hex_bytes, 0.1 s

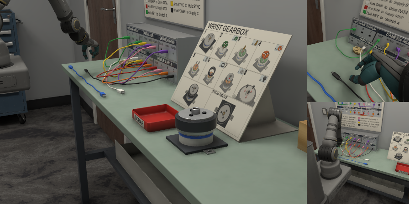R -296 343 1829, -21 89 41, 86 -3 51, 11, tips 13 23 104, 13 56 105, 5 36 62. Base. Camera 1224, -1 30 96, 100 4 0

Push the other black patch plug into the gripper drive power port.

7F67ED8557C786D869DED800800800800800800800800800800800800
